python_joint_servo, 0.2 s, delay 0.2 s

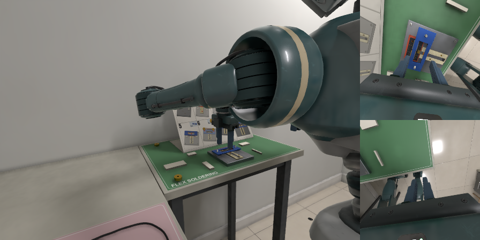R joints 120 48 -121 136 -81 71 71, 308 -172 957, -1 0 -100, 17 -98 0, 15. L joints 78 38 -85 118 80 -92 4, 375 113 907, 0 0 -100, -97 -26 0, 52. Torso joints 383. Base. Camera -232 440 1161, 95 -22 -21, -24 -97 -6
right.servo_j([2.098, 0.844, -2.110, 2.374, -1.411, 1.243, 1.236])
right.gripper.move(0.015)
left.servo_j([1.355, 0.667, -1.476, 2.067, 1.401, -1.612, 0.077])
left.gripper.move(0.052)
torso.move(0.383)
base.move(0.000, 0.000, 0.000)

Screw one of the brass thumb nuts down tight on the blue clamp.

right.servo_j([2.101, 0.845, -2.109, 2.375, -1.408, 1.244, 1.235])
left.servo_j([1.311, 1.010, -1.431, 2.300, 1.416, -1.605, 0.461])
torso.move(0.382)
